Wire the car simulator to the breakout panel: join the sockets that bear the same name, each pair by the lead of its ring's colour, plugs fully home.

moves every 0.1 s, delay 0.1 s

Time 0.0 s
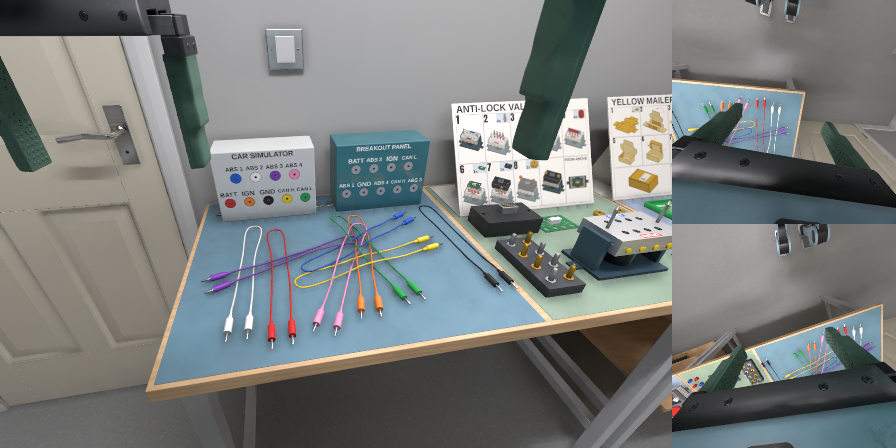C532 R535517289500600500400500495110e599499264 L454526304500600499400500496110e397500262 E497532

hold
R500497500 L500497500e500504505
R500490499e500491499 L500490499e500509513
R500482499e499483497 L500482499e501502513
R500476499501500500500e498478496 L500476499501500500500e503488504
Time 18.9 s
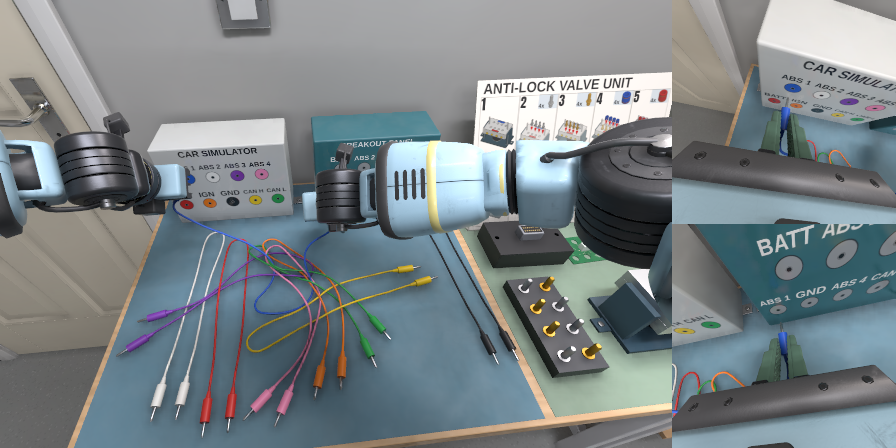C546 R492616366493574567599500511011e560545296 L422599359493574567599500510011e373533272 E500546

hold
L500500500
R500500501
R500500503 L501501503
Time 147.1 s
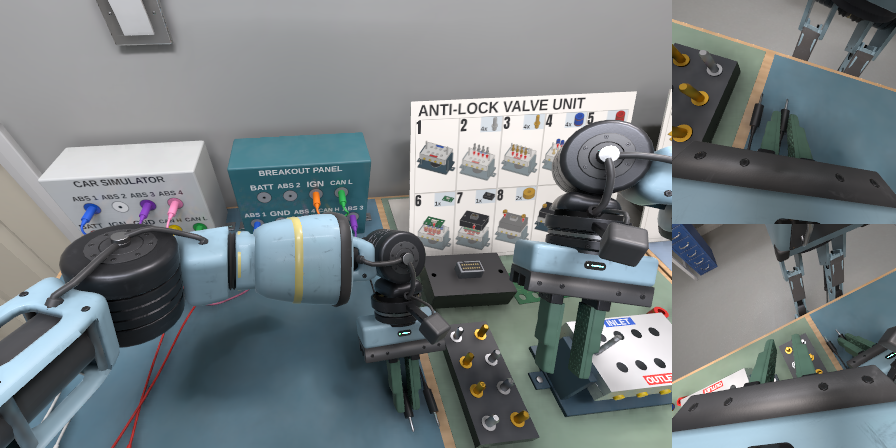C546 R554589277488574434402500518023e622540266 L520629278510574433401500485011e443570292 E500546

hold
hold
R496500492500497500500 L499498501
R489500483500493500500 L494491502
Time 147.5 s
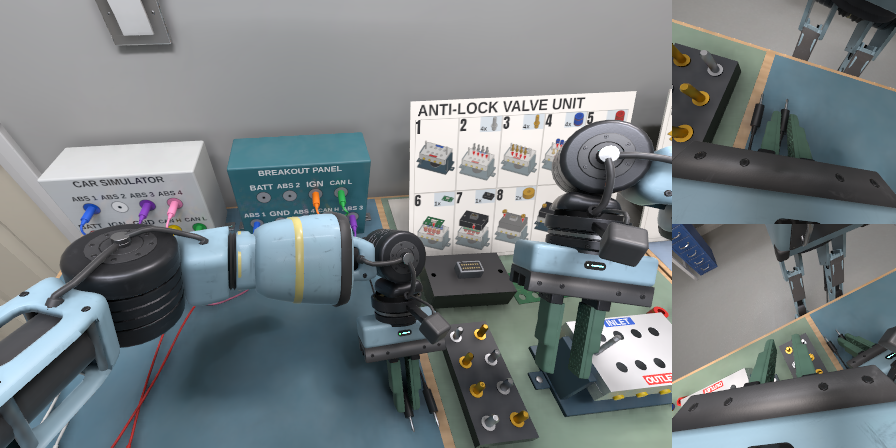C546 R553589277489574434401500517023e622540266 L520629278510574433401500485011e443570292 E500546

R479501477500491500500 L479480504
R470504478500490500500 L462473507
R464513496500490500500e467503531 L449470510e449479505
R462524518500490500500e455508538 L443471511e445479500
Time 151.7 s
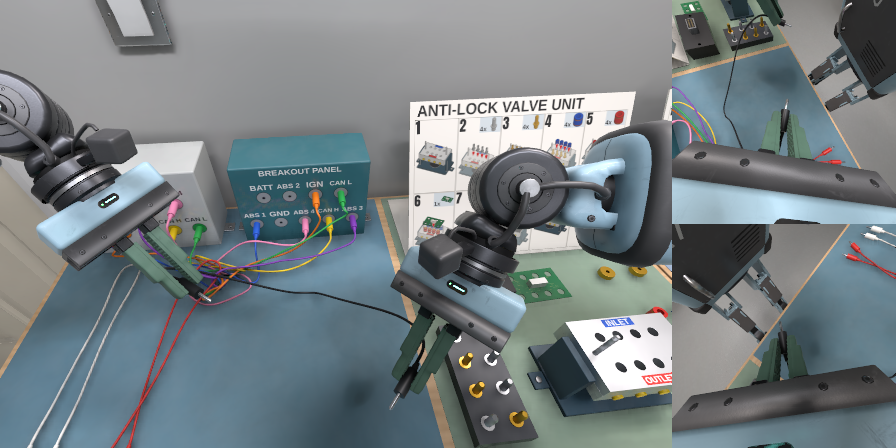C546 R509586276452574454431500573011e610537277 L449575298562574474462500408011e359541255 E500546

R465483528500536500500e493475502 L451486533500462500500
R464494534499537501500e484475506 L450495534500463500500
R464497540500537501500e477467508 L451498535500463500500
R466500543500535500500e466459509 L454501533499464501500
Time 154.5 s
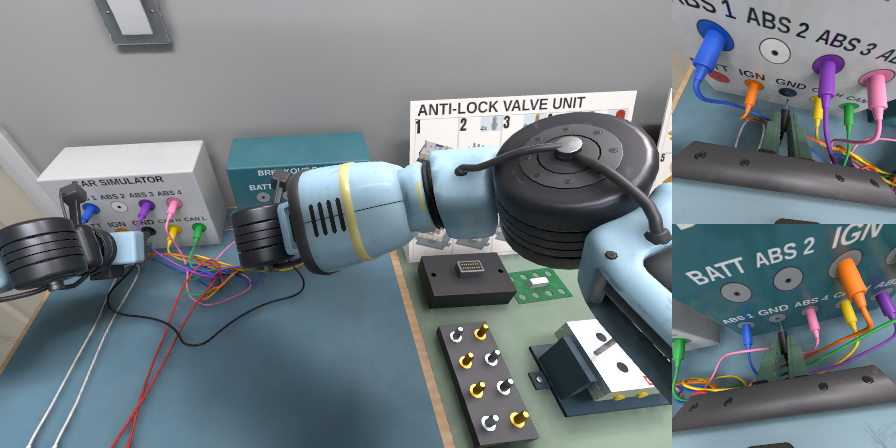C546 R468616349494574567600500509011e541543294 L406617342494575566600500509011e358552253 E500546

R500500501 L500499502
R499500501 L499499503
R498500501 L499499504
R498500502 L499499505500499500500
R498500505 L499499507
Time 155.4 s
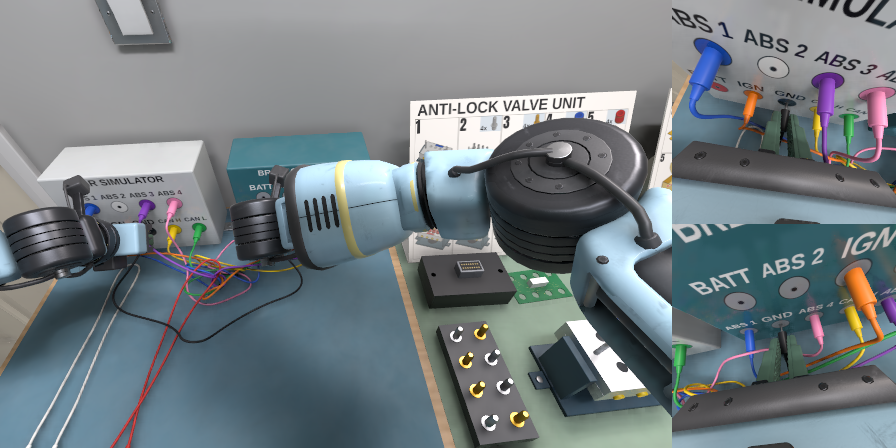C546 R467616351494574566600500509011e539544294 L405617346493575566600500510011e359552255 E500546

R500500505 L500501505
R500500509 L500501509
R499501513 L499501512
R499501516 L499501514
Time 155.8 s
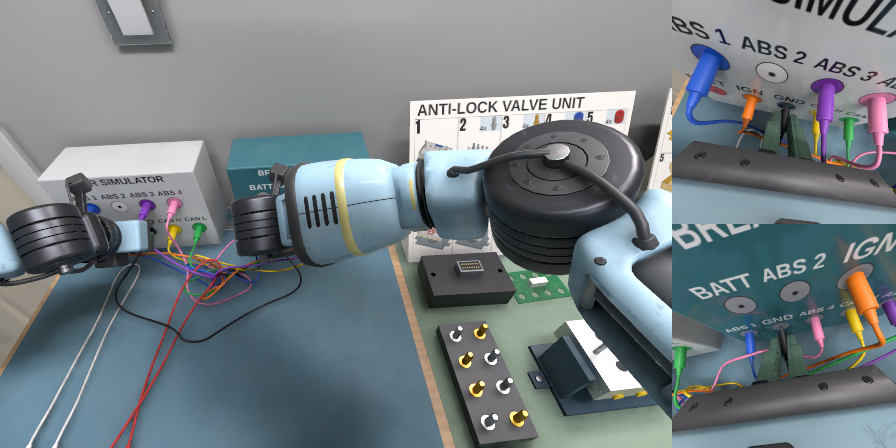C546 R467616353493575566600500510011e539545295 L405617348493575566599500510011e360552257 E500546

R499501516 L499501515
R499501518 L499501516
R499501517 L499501515
R499501513 L499501514
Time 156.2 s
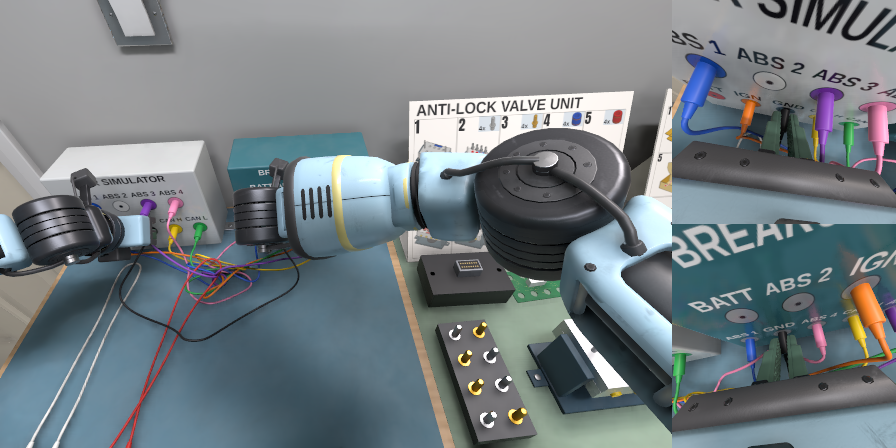C546 R466616356494576565600500509011e537546295 L404617351493576564600500510011e361552260 E500546

R500501510 L499501511
R500501506 L500501507
R501501502 L500501503
R501501499 L501501500
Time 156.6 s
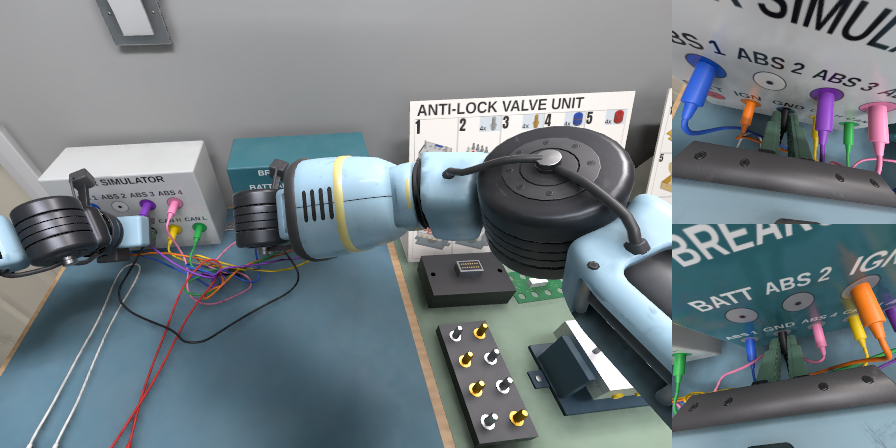C546 R467616355494575566600500510011e538546294 L405617349493576565600500510011e361552258 E500546

R501501499 L501501500
hold
R501500499
Re499495499
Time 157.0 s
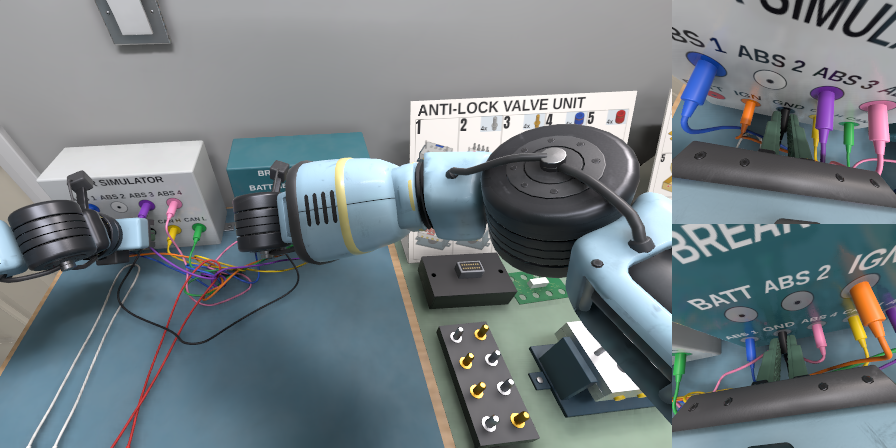C546 R467616354493574566600500510011e539545294 L405617349493575566600500510011e361552257 E500546

hold
hold
R501500498500501499512 L501500499500501500512
hold
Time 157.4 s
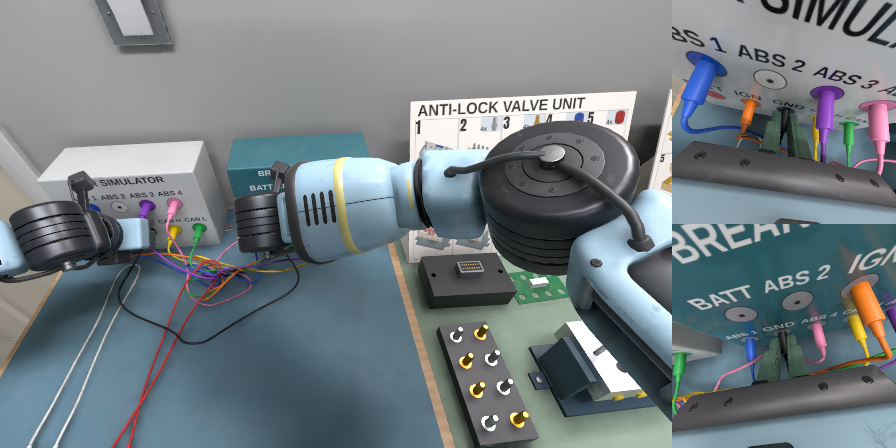C546 R467616354493574567600500510013e538545294 L405617349493575566600500510011e361553257 E500546

R500500499
hold
R499500499
R500496494 L500496494
R501490487 L501490487
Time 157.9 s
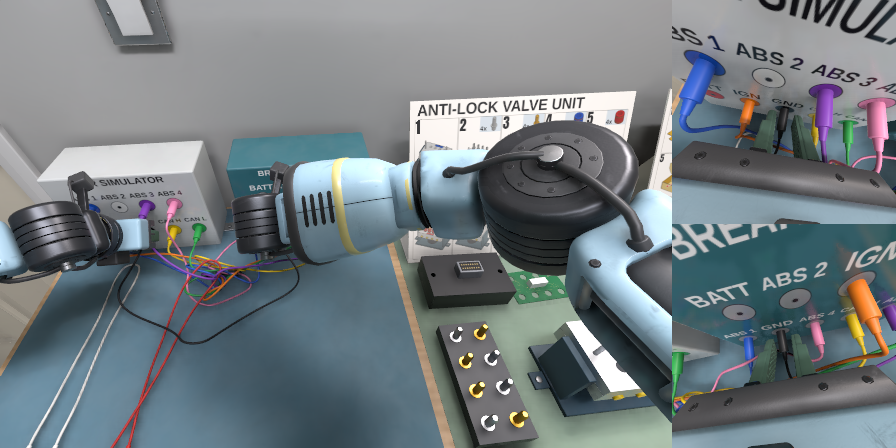C546 R467616354494574567600499509023e538544294 L405617349494575566600500509023e360553257 E500546

R502479480 L502479480
R502470476500499500500 L503470476
R503463478500494500500 L503463478500504500500e488484478
R503461483500488500500 L503461482500511500500
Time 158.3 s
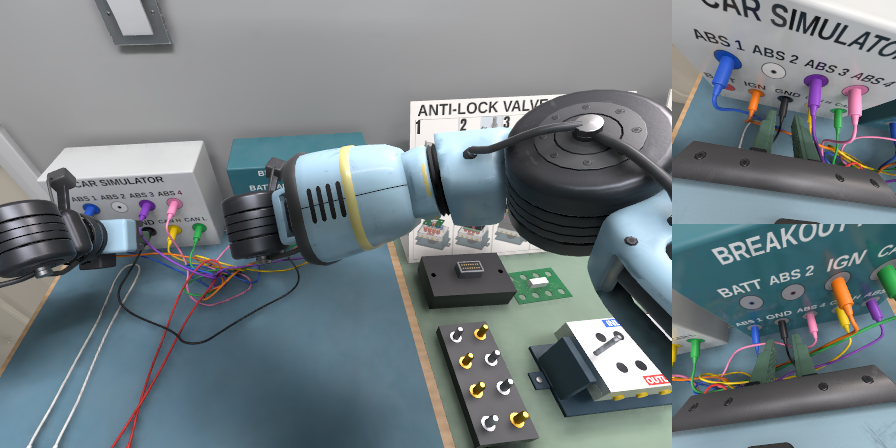C546 R468606345493574567599500511023e544534294 L406607340495575566600500508023e356548248 E500546

R503464488500479500500 L505464487499520500500
R503470491499471500500e541477499 L506469490499528500500
R504480490499469500500 L507477489500532500500
R505488487500470500500 L509486486501532500500
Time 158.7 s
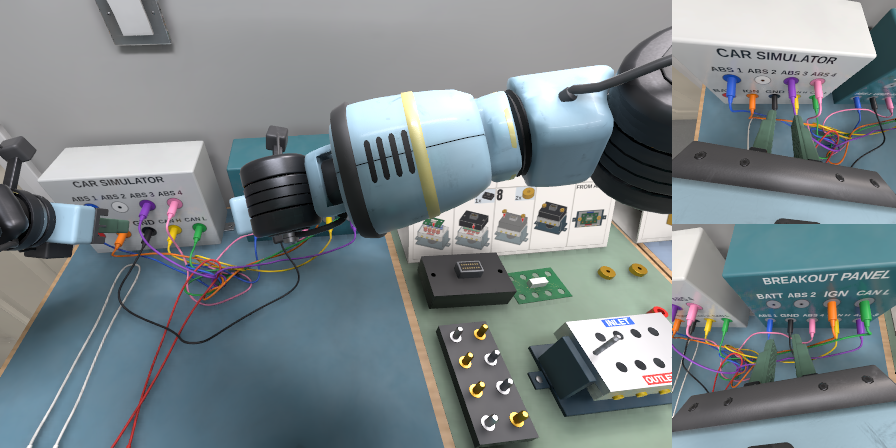C546 R469593340475574562592500538023e556526294 L408594335512575564598500482023e352545240 E500546

R506495483500470500500e535495496 L511493481501532500500e498501490
R507497480499468500500e532493494 L512496476500534500500e499500492
R508500476499468500500e526489493 L514499471500534500500e497503488
R507500476500471500500e521490493 L515500470501531500500
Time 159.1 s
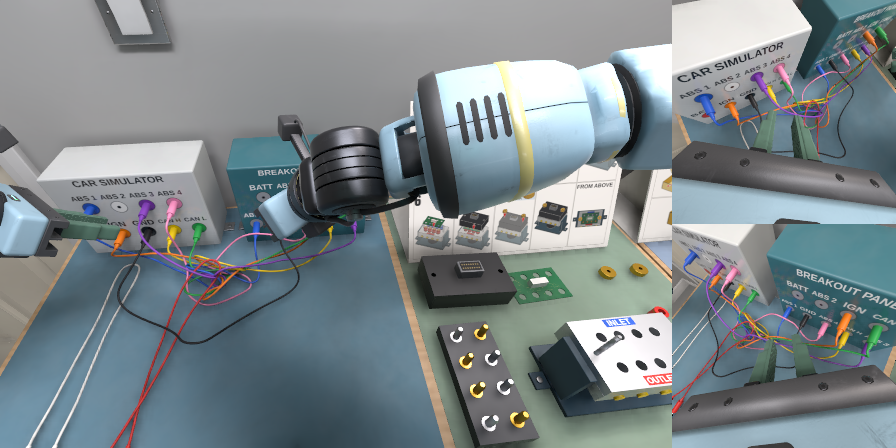C546 R472589333450575544565500576023e571523292 L412589326541575551578500438023e350544232 E500546

R507501476500473500500e520502496 L515501470500529500500
R507500475500474500500e526521499 L514500470500529500500
R508501472499472500500e529540501 L516501467500530500500
R509501468500470499500e525549501 L517500463500532500500
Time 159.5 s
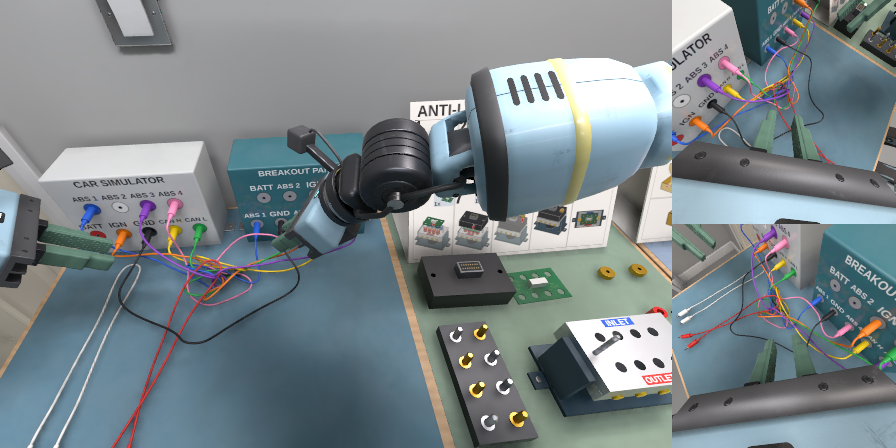C546 R475589323436574520530500595023e581524290 L418589314560575529544500410023e350545229 E500546

R510501465500467499500e516543500 L519500459500534500500
R510501462500464500500 L520500455500537500500
R510505461500463500500 L520501454500539500500
R511509460500462500500 L520501455500540500500
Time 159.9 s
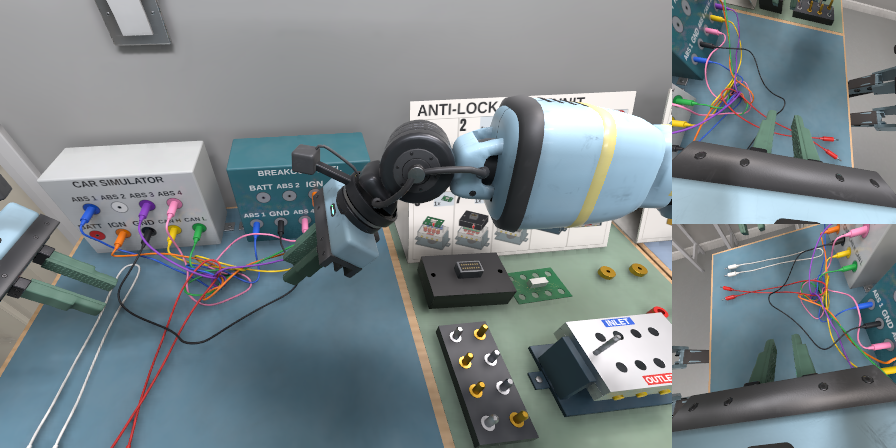C546 R479590305435574484476500597023e589544290 L427589293566574492488500401023e350545233 E500546

R510515462500462500500 L521501458499540501500
R510522465500463500500 L520501462499540501500
R509529469500463499500 L520500466500540500500e515498539
R508535473500463499500 L519500471500539500500e519495543
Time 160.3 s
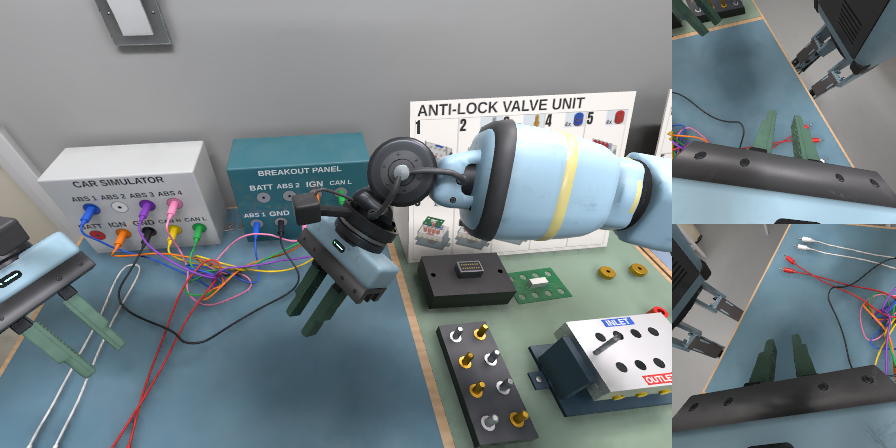C546 R483596291450574455433500574023e585552291 L434589277553574459440500420023e353545243 E500546

R506537477499465500500e467518506 L517500478500539500500
R505536483499469500500e467517504 L515500484500539500500
R503529491501478500500 L514500491500539500500
R502527495501488499500 L511501497499539501500
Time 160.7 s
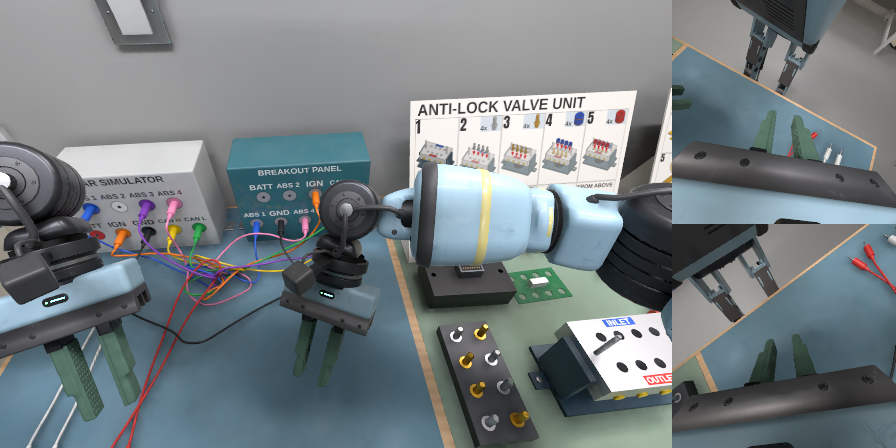C546 R486612280481574435404500528023e569562294 L442589267517574435403501475023e368542267 E500546

R501518499501495500500 L509500504500537500500
R501511499 L506500509500535500500
R500505500500500500500 L504500510500527500500e531493524
L502500509500518500500e520487514
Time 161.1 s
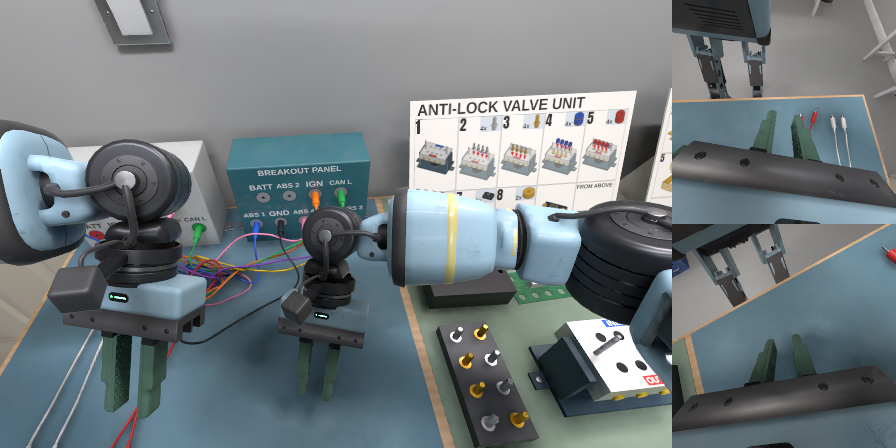C546 R486619279486574435402500520023e568564293 L445589268485574435403500524023e381543280 E500546

L500500505501509500500e510488506
R500500500
L500500500500500500500
hold
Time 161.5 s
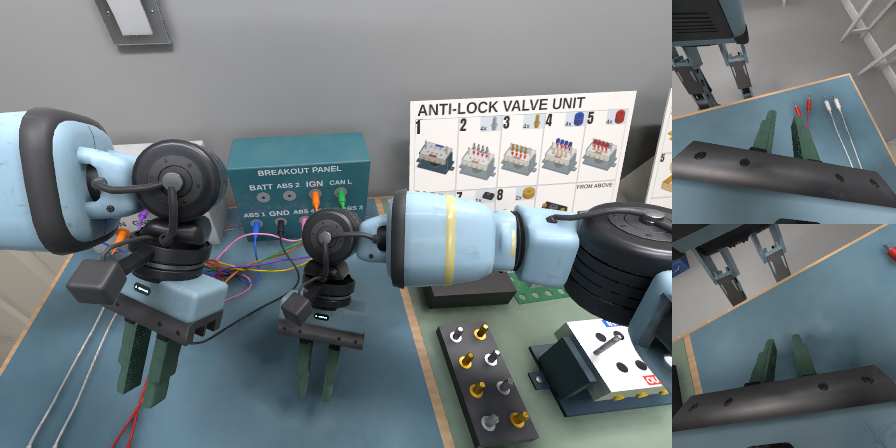C546 R486619279486574434402500520023e567564293 L446589271474574439408500540023e387539284 E500546

hold
B500502503
B500507509
B500514517
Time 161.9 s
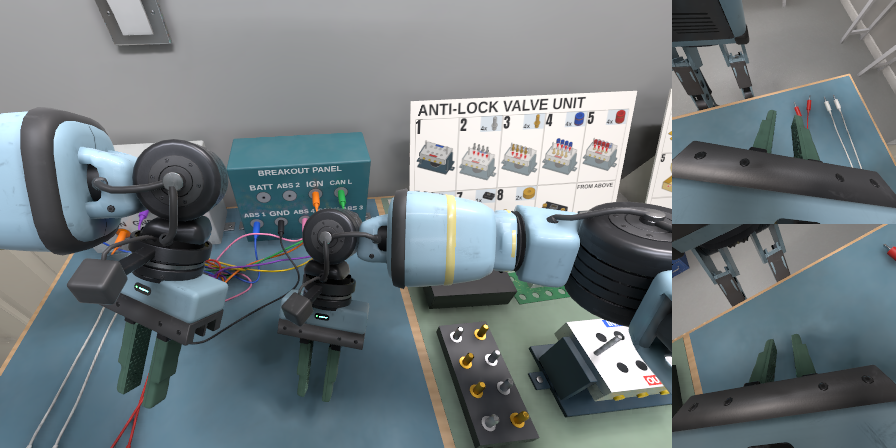C546 R486619280486574435402500520023e566564294 L446589271474574438408500540023e385539283 E500546

B500521524
B501526531
B501530536
B500532539
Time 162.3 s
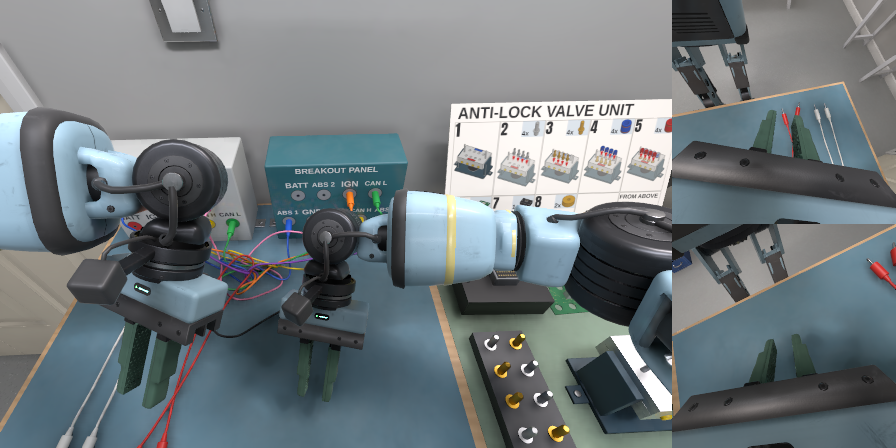C546 R486619280486574435402500520023e567564293 L446589271474574438408500540023e387539284 E500546

B500534541
B500535541
B500534540
B500531537
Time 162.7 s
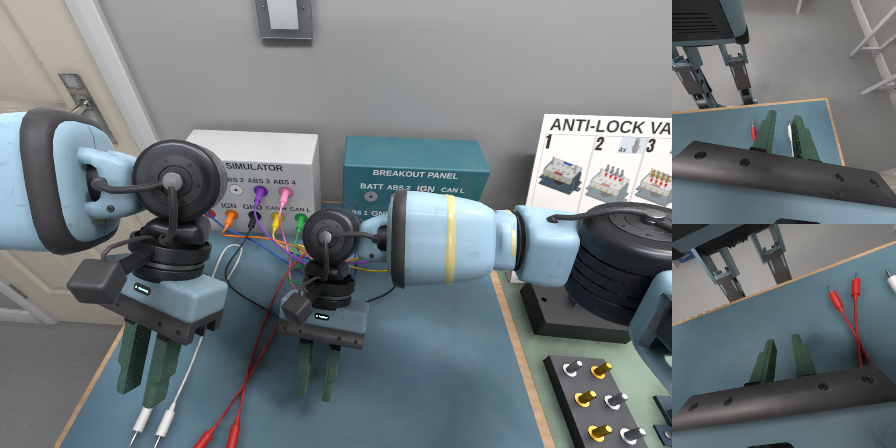C546 R486619280486574435402500520023e567564293 L446589271474574438408501540023e387539284 E500546

B500527533
B500521527
B500516520
B500510512
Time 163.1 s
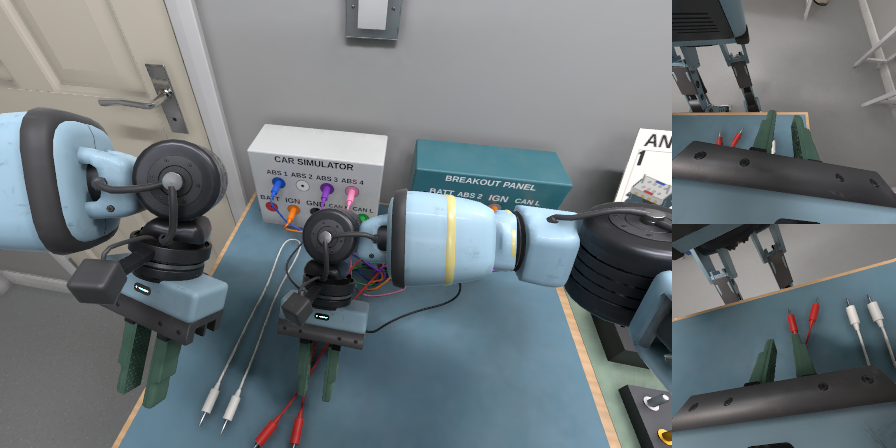C546 R487619280487574435402500520023e568564293 L446589271474574438408501540023e387539284 E500546

hold
hold
R501500499 B500500500
R499502495
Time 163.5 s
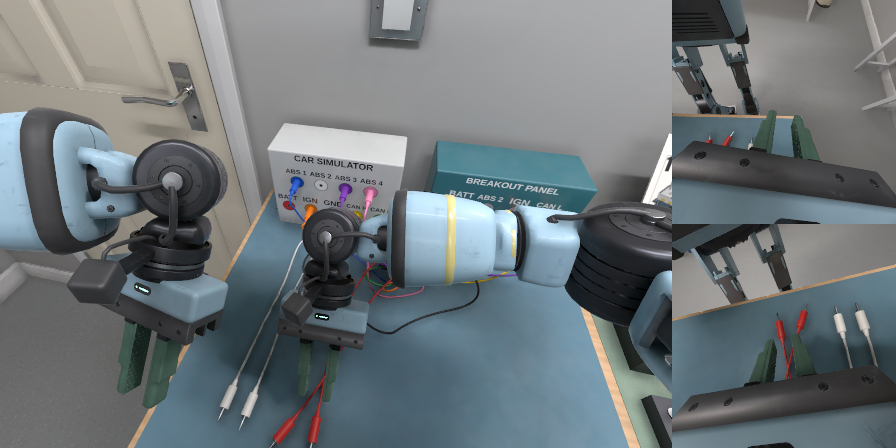C546 R487619280486574435402500520023e568564293 L446589271474574438408501540023e387539284 E500546

R497505491500499500500
R497510486500498500500
R498514482
R498516484500499500500
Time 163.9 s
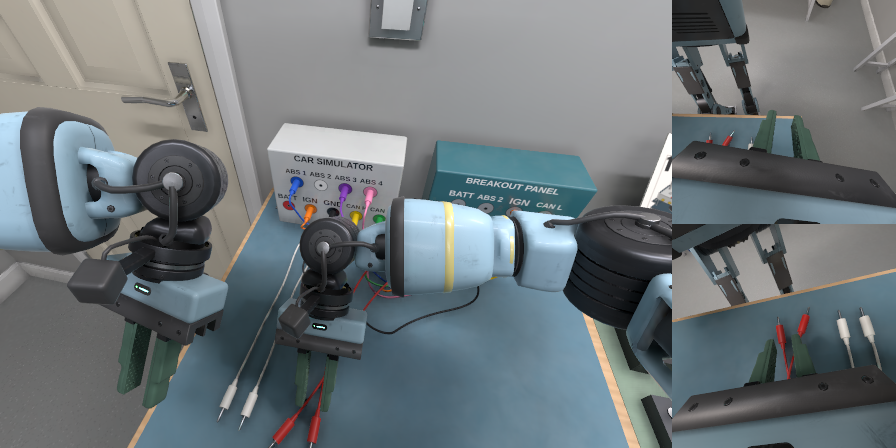C546 R485622275487574434402500519023e567567293 L446589271474574438408501540023e387539284 E500546

R498515489500499500500
R498511493
R500507497
R500503500
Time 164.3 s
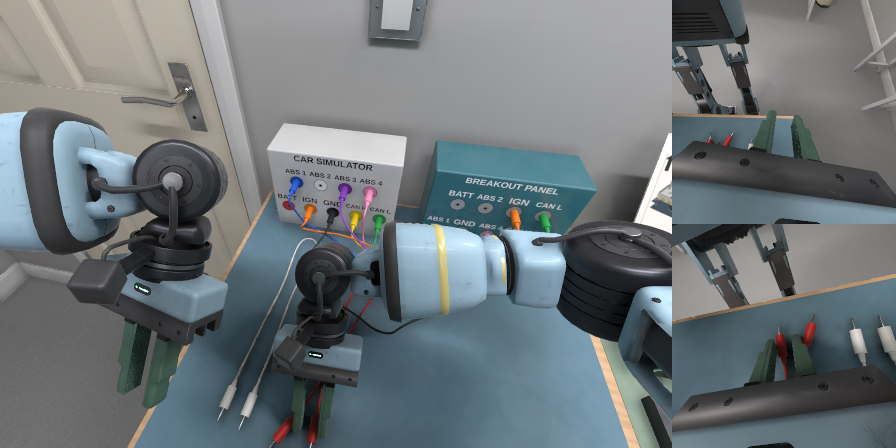C546 R485628271488574434402500518023e566570292 L446589271474574438408501540023e387539284 E500546

hold
hold
R501502501500500500477
hold
R500502500
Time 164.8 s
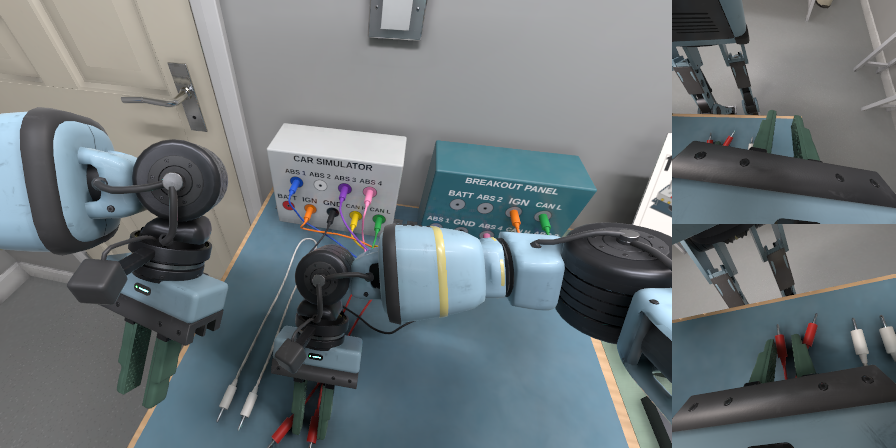C546 R485628271488574434402499518018e566570292 L446589271474574438408501540023e387539284 E500546

hold
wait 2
R502495500
R505486502 L501500500
R515473507 L508500501500503500500e511493506
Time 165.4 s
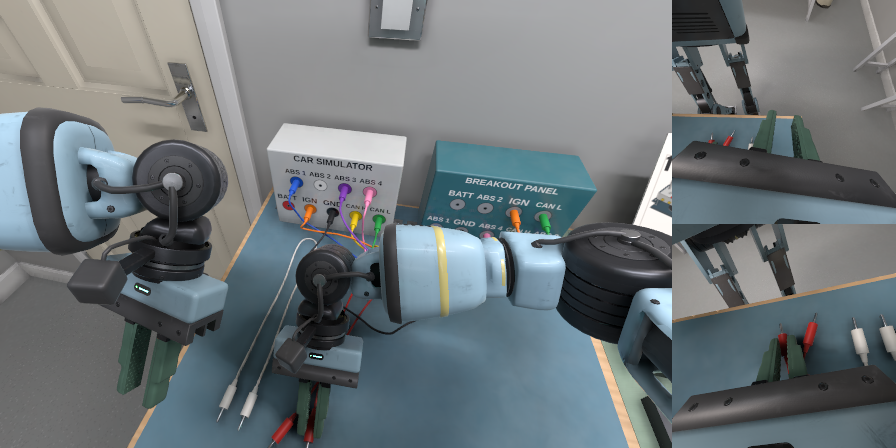C546 R485627271488574434402500518011e567570292 L446589271474574438408501540023e387539284 E500546

R528464512 L518500503500506500500e522488512
R544460518 L533501507500507500500e538491519
R554461523e546472493 L545504509500508500500e550498522
R560469525 L551513510500509500500e558506522
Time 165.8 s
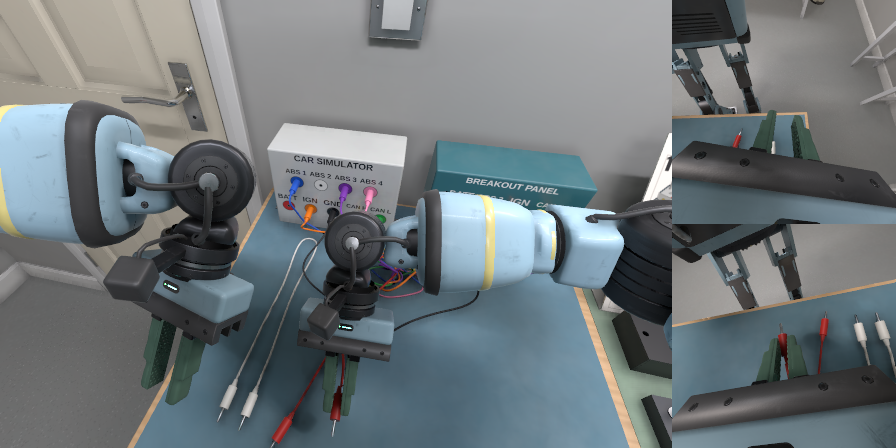C546 R497613276488575435402499518011e579561292 L454589272470574440411501546023e396535289 E500546

R561479526 L552524510500509500500e564505518
R562490525 L548539509500508500500e562513513
R561496525 L541548508501508499500e555523508
R556500523 L526549505501506499500e537528503
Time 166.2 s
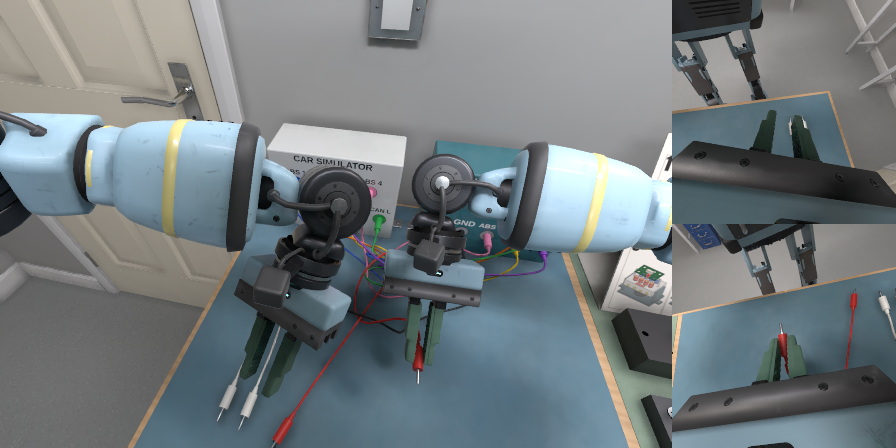C546 R526603288487574434402499518011e602553283 L478602277461574445419500559023e428542297 E500546

R548500521 L512543502501504499500e520526500
R534500515 L503531501e508518499
R520502508 L500520500e504512500
R509500504500500499500 L500509500500500500500e502504500
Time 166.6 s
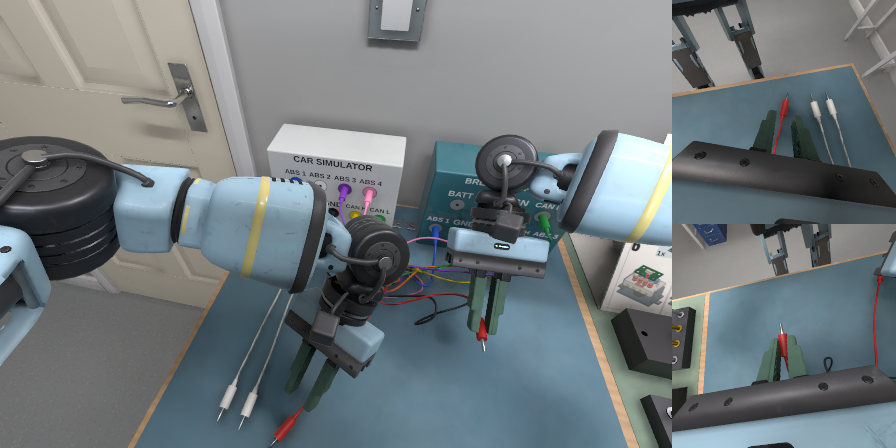C546 R544604295487574434402499518011e608552279 L483617277458574447422501563023e434549297 E500546

hold
hold
hold
hold
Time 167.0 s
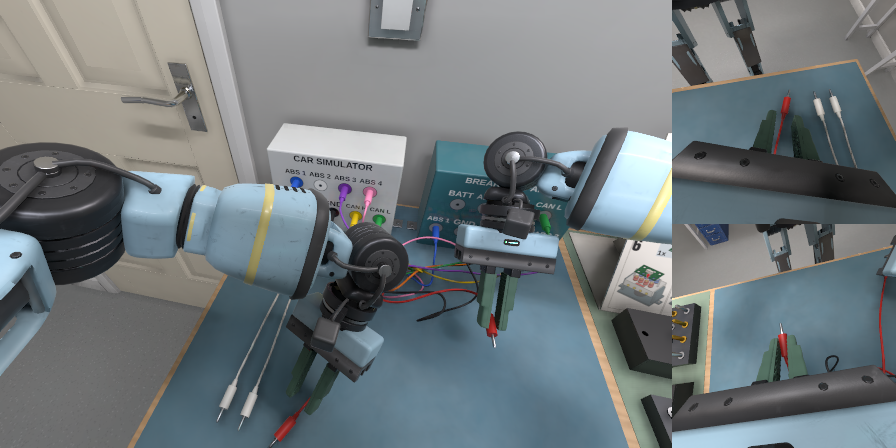C546 R546604296488574434402500518011e608552279 L483619277458574447422501563023e435550297 E500546

hold
L497503497
L493506493500501500500
L490510490500502500500
L488514488500503500500
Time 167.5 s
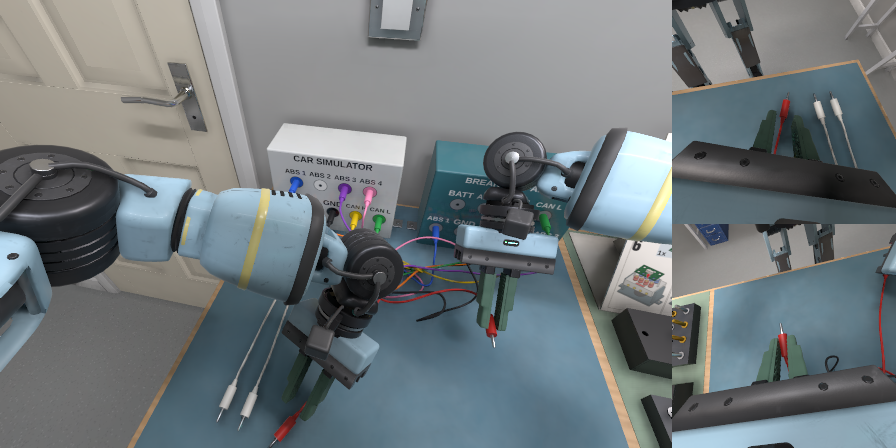C546 R546604296488574434402500518011e608552279 L480622275458574448423501564023e432551297 E500546

L489517488
L492517491500501500500
L496512496
L499508499
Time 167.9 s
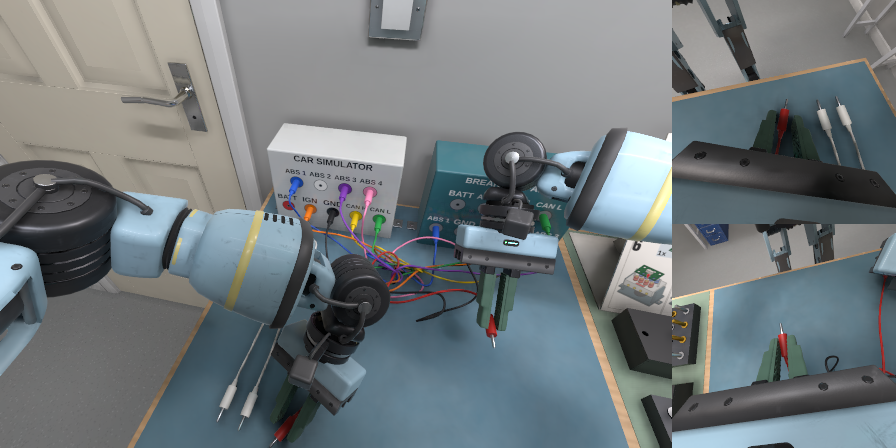C546 R546604296488574434402500518011e608552279 L477628271457574449424501566023e431554296 E500546

hold
hold
L500502500501500500477
hold
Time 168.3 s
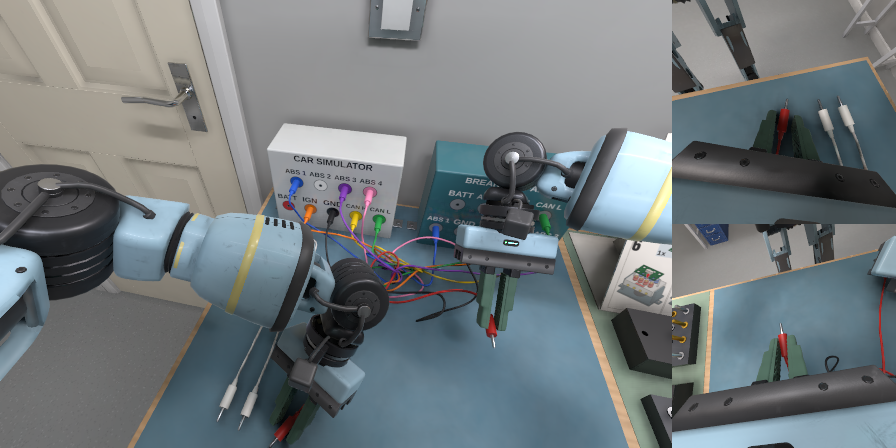C546 R546604296488574434402500518011e608552279 L477629271456574449424500566021e431555296 E500546

hold
hold
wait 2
R499498499500505500500 L500496500
R498494497500511500500 L500487499500499500500
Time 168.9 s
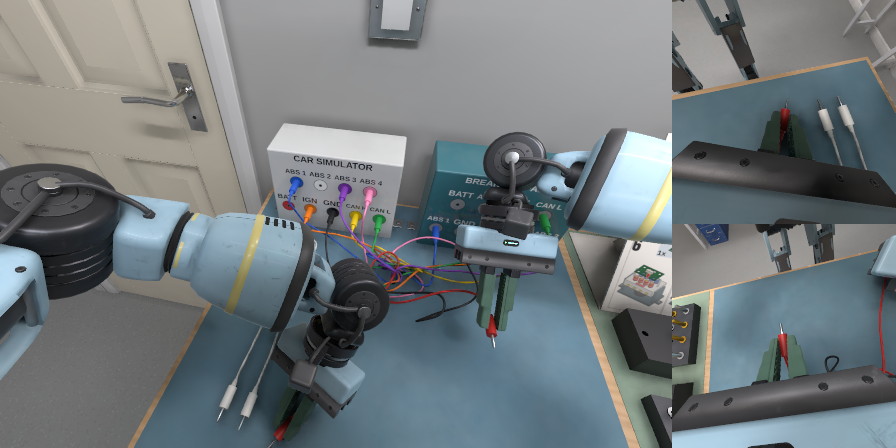C546 R546604296488574434402500518011e608552279 L477629271456574449424500566012e431555296 E500546

R498488496500521500500 L498471497500493500500
R497483496500529500500 L496458495500485500500e474474500
R495479498500534501500 L493448494499475500500e461468497
R494476500500536501500 L492442496499468500500e448467491
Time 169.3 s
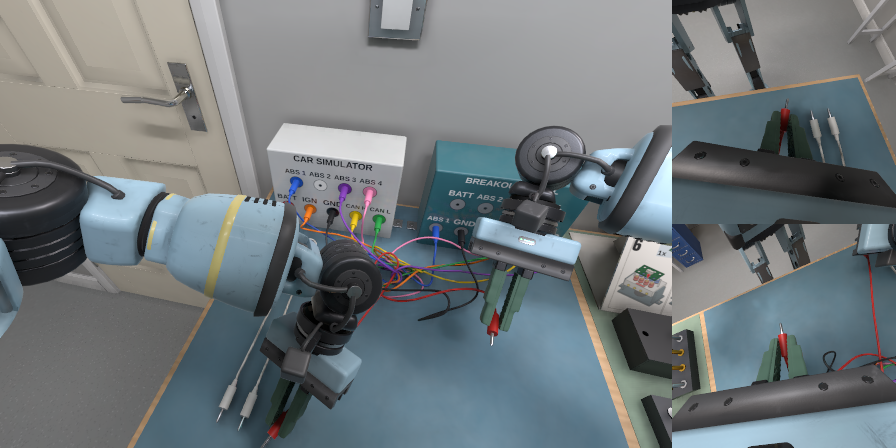C546 R545599295470574440411500545011e616550272 L476617270462575445418500557012e424549297 E500546

R495475503500537500500 L490439502499463499500e442468484
R495475507500537500500 L490439509499462500500e442467478
R496477511500537500500 L489441517499461500500e446473474
R497477514500537500500 L490444524499462500500e452476472
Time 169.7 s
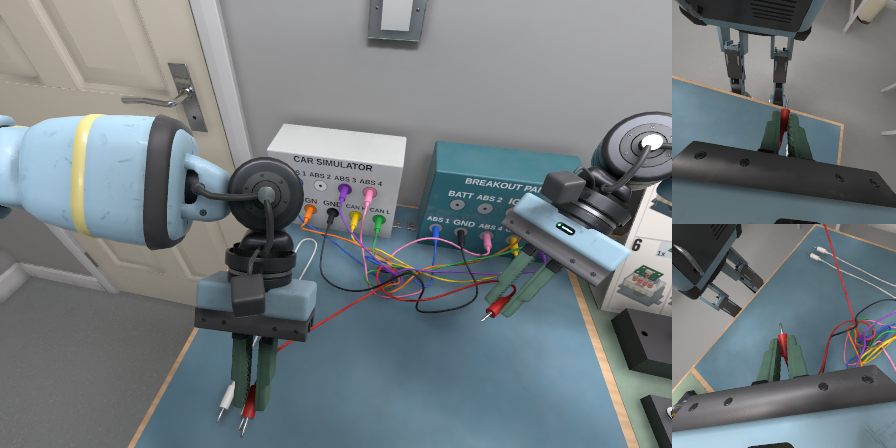C546 R543587297441574469454500589011e629545255 L472589272500575434400500501012e396532288 E500546

R498481518500537501500 L491453531499462500500
R498486520500537501500 L492465537500462500500
R499493522500537500500 L493481543499461500500e473495478
R499496523500537500500e505495490 L494491548500462500500e478496481
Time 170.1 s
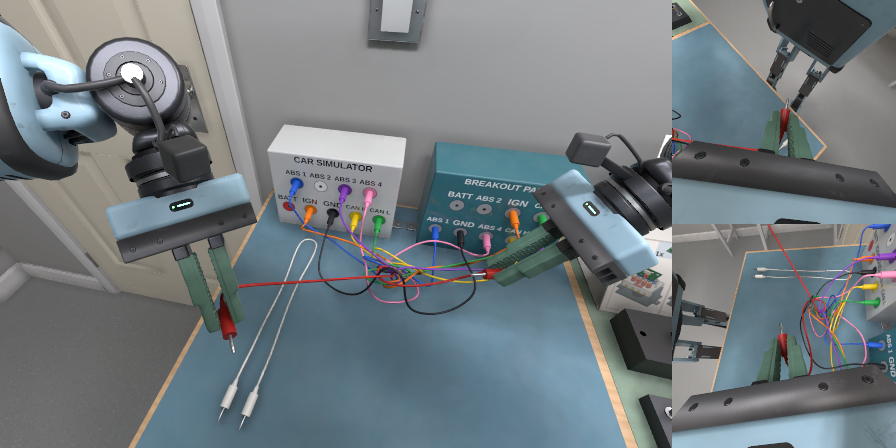C546 R542581304433574500500500600011e633543248 L468572284532574441412500452012e383527279 E500546

R499500522500535500500 L495497549500464500500e486498487
R500500520500534500500 L496499549501465500500e489497489
R500505520500533500500 L497501549500466500500e492496491
R501509521500533500500 L497501551500467500500
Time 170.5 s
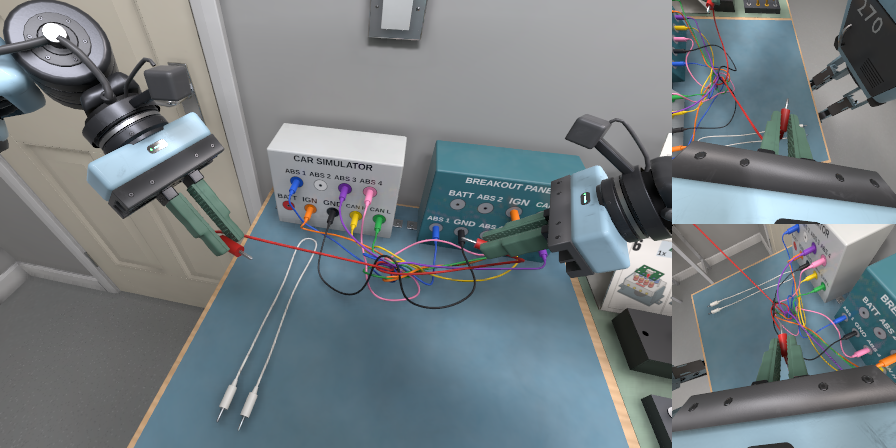C546 R542580313442575534551500586011e634540245 L466569304558574466450500413012e376525272 E500546

R503515522500533500500e489512521 L497501552501466500500
R504519524500535500500 L498501554501463501500
R504522525501538500500 L499501555500462501500
R505522526501538500500 L500500552500462501500e513478503
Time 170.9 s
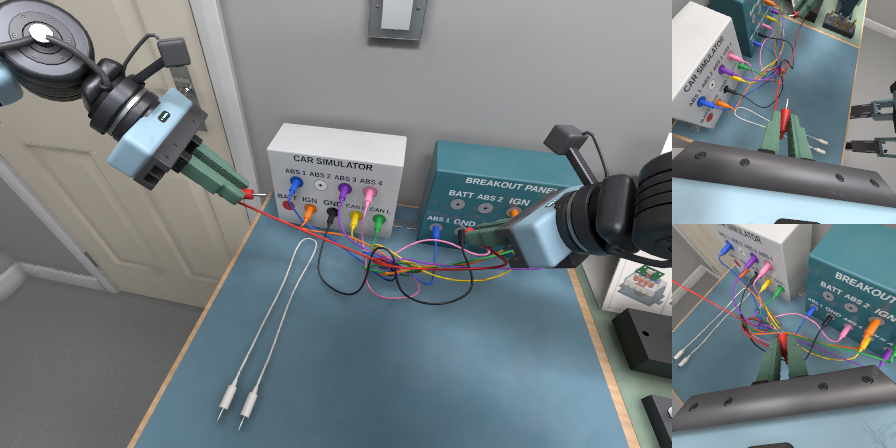C546 R543586322465575556585500552011e630544254 L465569327567574500501499400012e375522271 E500546

R506523524501537500500 L502501546501462500500e519469503
R506521522500534500500 L503500539501463501500
R505518518500529500500 L504502531500466501500
R504511514500519500500 L504502522501473501500
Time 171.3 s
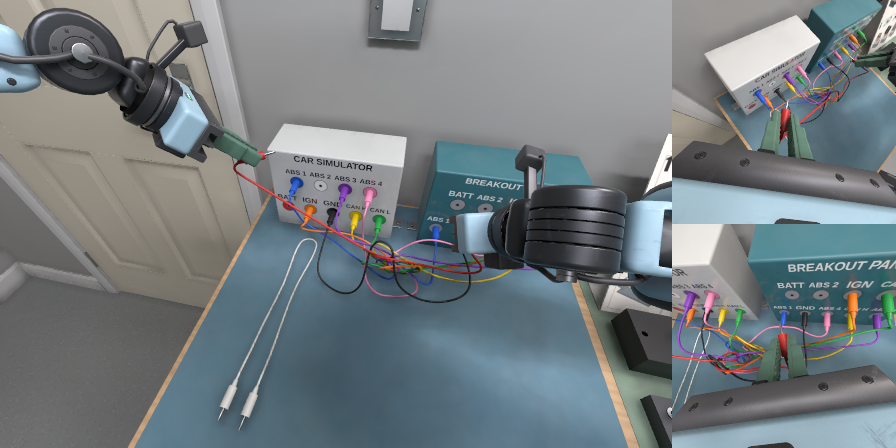C546 R545596334503575567600500496011e615551273 L466570349554575539559498420012e387507273 E500546

R503506510500510500500 L503504514501479501500
R503503508500506500500 L502505510500482501500
R502503508500505500500 L502506509500482501500e539476500
R502502508 L501510507500483500500e528489503
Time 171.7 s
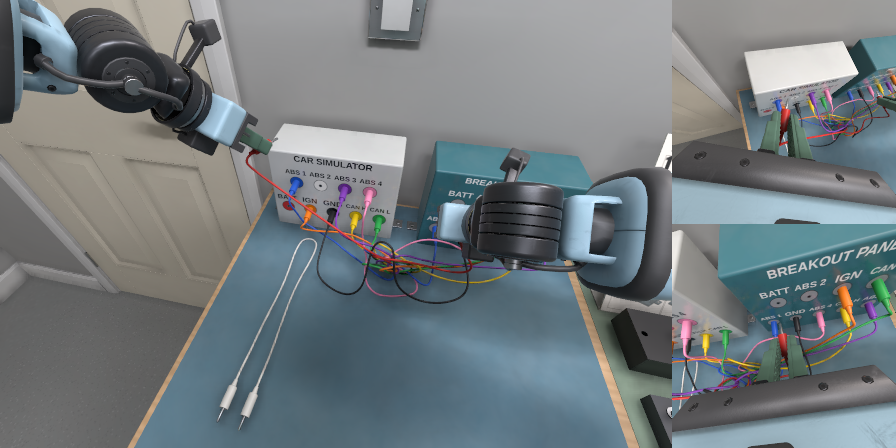C546 R546599338513575565598500481011e612552276 L467571354541575553580499439012e400495273 E500546

R501501506 L501516505499484500500e520499507
R501499506 L500518504499484500500e516504510
R501500506 L501518504500485500500e512508511
R501500505 L501527503500486500500e502521517
